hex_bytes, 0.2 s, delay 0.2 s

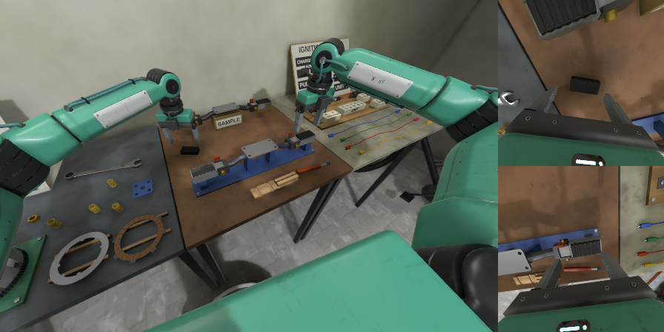R 206 323 514, -1 100 0, 89 0 46, 78. L -248 392 510, 0 100 0, 100 0 -4, 92. Head -19 46. Camera 1272, 0 72 69, 100 0 0

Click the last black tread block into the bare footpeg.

8008008008008008004958007FB8058017F380028E800800
